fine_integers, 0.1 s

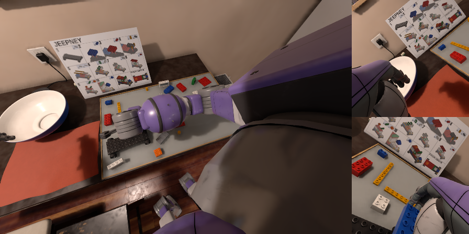R 418 -67 86, 0 0 -100, 90 -43 0, 57, tips 15 10 125, 24 82 125, 6 82 125, -10 43 55. L 515 309 221, 0 0 -100, -87 50 0, 96, tips 15 12 123, 21 -106 124, 4 -106 125, -13 -107 122. Base. Head -41 61. Camera 122 -43 579, 37 -32 -87, -66 -75 0
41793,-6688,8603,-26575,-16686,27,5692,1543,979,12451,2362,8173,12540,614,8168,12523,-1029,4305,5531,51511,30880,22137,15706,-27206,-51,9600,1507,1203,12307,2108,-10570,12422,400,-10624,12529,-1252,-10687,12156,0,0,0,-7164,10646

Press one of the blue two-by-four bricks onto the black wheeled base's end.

42055,-1356,8817,-26102,-17371,-35,4242,1918,5577,11151,2174,5713,12050,542,5725,11821,-1027,4309,5523,51510,30874,22158,15704,-27207,-36,9600,1507,1203,12307,2108,-10570,12422,400,-10624,12529,-1252,-10688,12155,-22,9,-1,-7161,10645
